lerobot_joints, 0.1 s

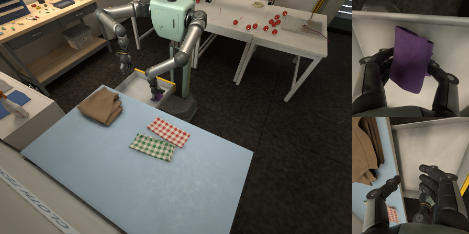R joints 90 44 -93 120 -85 -14 -15, 493 -188 953, 21 -1 -98, -98 -1 -21, 40, tips 0 -29 145, 23 28 146, 0 28 147, -23 28 147. L joints 74 10 -117 81 -62 -1 -19, 416 39 707, -20 0 -98, 98 -1 -20, 57, tips 0 40 145, 23 -34 146, 0 -35 146, -23 -34 146. Torso joints 761. Base. Camera 1284 708 1824, -53 -29 -80, -48 88 0
{"right_j1.pos": 90.1, "right_j2.pos": 43.9, "right_j3.pos": -93.1, "right_j4.pos": 119.8, "right_j5.pos": -84.6, "right_j6.pos": -13.6, "right_j7.pos": -15.3, "right_grip.pos": 32, "right_thumb_x.pos": 0.0, "right_thumb_y.pos": -29.5, "right_thumb_z.pos": 145.4, "right_index_x.pos": 23.0, "right_index_y.pos": 27.6, "right_index_z.pos": 146.4, "right_middle_x.pos": 0.0, "right_middle_y.pos": 28.0, "right_middle_z.pos": 146.9, "right_ring_x.pos": -23.0, "right_ring_y.pos": 27.7, "right_ring_z.pos": 146.5, "left_j1.pos": 73.6, "left_j2.pos": 9.8, "left_j3.pos": -116.9, "left_j4.pos": 81.0, "left_j5.pos": -61.6, "left_j6.pos": -0.8, "left_j7.pos": -18.5, "left_grip.pos": 45, "left_thumb_x.pos": 0.0, "left_thumb_y.pos": 39.9, "left_thumb_z.pos": 145.0, "left_index_x.pos": 23.0, "left_index_y.pos": -34.0, "left_index_z.pos": 146.4, "left_middle_x.pos": 0.0, "left_middle_y.pos": -34.6, "left_middle_z.pos": 146.5, "left_ring_x.pos": -23.0, "left_ring_y.pos": -33.7, "left_ring_z.pos": 146.4, "t1.pos": 760.9, "forward.pos": 0.0, "left.pos": 0.0, "turn_left.pos": 0.0}

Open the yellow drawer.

{"right_j1.pos": 90.1, "right_j2.pos": 43.9, "right_j3.pos": -93.1, "right_j4.pos": 119.8, "right_j5.pos": -84.5, "right_j6.pos": -13.6, "right_j7.pos": -15.3, "right_grip.pos": 31, "right_thumb_x.pos": 0.0, "right_thumb_y.pos": -28.8, "right_thumb_z.pos": 145.4, "right_index_x.pos": 23.0, "right_index_y.pos": 27.3, "right_index_z.pos": 146.4, "right_middle_x.pos": 0.0, "right_middle_y.pos": 27.2, "right_middle_z.pos": 146.8, "right_ring_x.pos": -23.0, "right_ring_y.pos": 27.0, "right_ring_z.pos": 146.4, "left_j1.pos": 73.5, "left_j2.pos": 8.2, "left_j3.pos": -116.7, "left_j4.pos": 75.9, "left_j5.pos": -63.4, "left_j6.pos": 4.9, "left_j7.pos": -21.4, "left_grip.pos": 29, "left_thumb_x.pos": 0.0, "left_thumb_y.pos": 28.8, "left_thumb_z.pos": 143.2, "left_index_x.pos": 23.0, "left_index_y.pos": -23.9, "left_index_z.pos": 145.4, "left_middle_x.pos": 0.0, "left_middle_y.pos": -24.4, "left_middle_z.pos": 145.5, "left_ring_x.pos": -23.0, "left_ring_y.pos": -23.7, "left_ring_z.pos": 145.7, "t1.pos": 760.9, "forward.pos": 0.0, "left.pos": 0.0, "turn_left.pos": 0.0}
